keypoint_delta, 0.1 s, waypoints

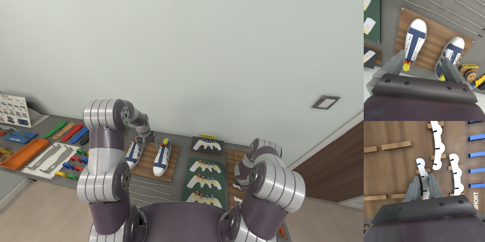R 415 864 270, 41 91 -6, -14 0 -99, 25. L -204 633 434, 0 100 0, -100 0 2, 94. Base. Camera 884, 0 69 72, 100 0 0

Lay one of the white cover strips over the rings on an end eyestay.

R500500500500500494501500507 L500500500 B500500500
